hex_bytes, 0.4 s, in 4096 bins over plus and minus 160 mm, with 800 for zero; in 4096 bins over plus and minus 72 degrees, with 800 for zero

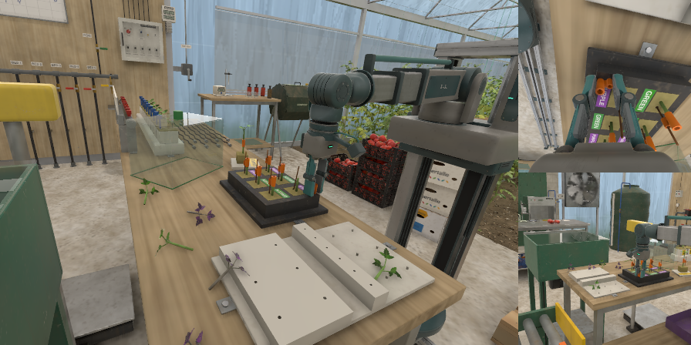R 151 252 592, -1 100 0, -76 -1 -65, 22. Camera 1174, 2 35 94, 100 -7 0

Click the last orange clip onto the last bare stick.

7EB80C5F0810803B25CE4
